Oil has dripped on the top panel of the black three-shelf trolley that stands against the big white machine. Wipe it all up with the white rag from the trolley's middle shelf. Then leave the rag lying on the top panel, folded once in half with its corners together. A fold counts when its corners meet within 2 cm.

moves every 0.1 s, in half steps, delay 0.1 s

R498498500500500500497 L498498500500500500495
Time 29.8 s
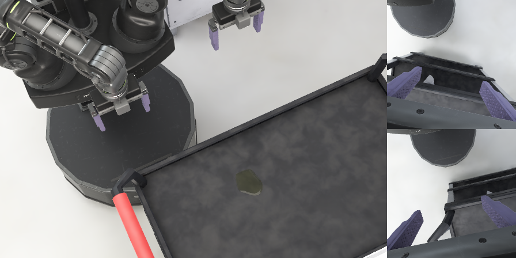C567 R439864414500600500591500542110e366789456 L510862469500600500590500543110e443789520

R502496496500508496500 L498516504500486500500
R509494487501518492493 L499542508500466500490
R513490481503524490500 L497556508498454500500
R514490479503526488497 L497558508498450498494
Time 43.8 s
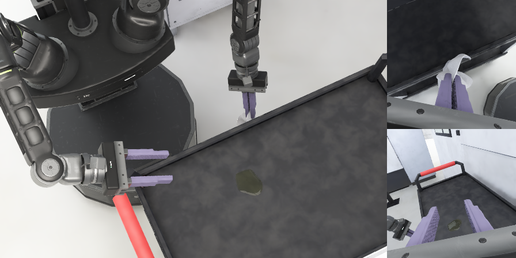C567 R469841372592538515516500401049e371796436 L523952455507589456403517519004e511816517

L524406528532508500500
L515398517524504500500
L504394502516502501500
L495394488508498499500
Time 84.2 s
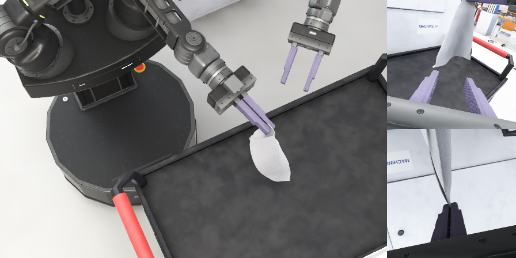C567 R527834390567514427574501567002e425818502 L546867434464535413408500538049e515856555

hold
hold
hold
hold
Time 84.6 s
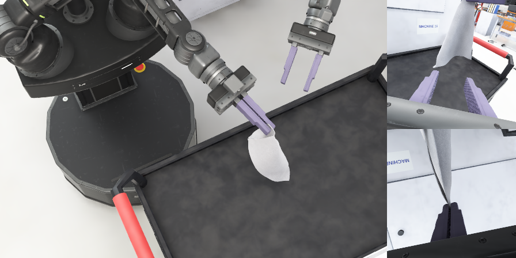C567 R527834390566514427574501567002e425818502 L546867434464535413408500538049e515856555

hold
hold
hold
hold
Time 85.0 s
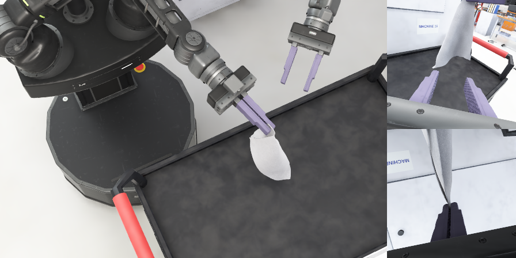C567 R527834390567514427574501567002e425818502 L546867434464535413408500538049e515856555

hold
hold
hold
hold
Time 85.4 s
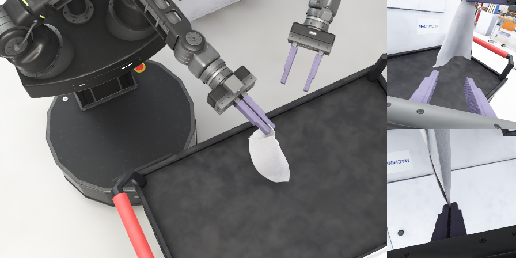C567 R527834390566514427574501567002e425818502 L546867434464535413408500538049e515856555

hold
hold
hold
hold
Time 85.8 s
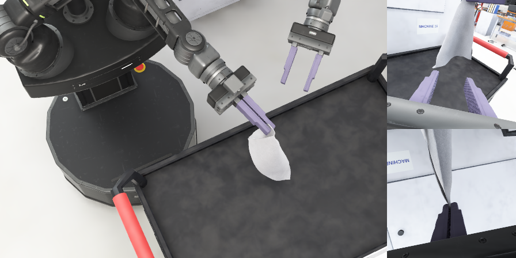C567 R527834390567514427574501567002e425818502 L546867434464535413408500538049e515856555

hold
hold
hold
hold
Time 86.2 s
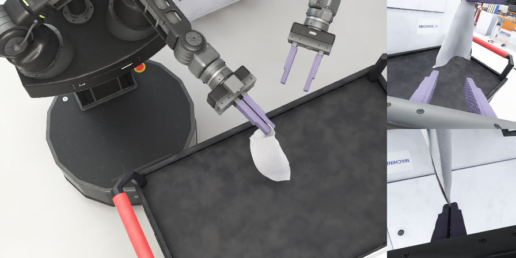C567 R527834390566514427574501567002e425818502 L546867434464535413408500538049e515856555

hold
hold
hold
hold
